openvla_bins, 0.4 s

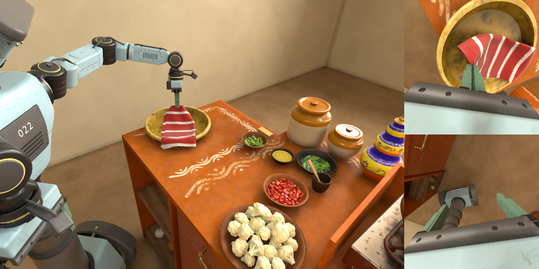R -266 207 455, 0 81 59, -16 58 -80, 110. L -116 -139 1253, 1 93 37, 8 36 -93, 4. Camera 1486, 0 -81 -59

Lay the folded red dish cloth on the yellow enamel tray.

128 128 128 128 128 128 255 126 125 157 95 129 125 9
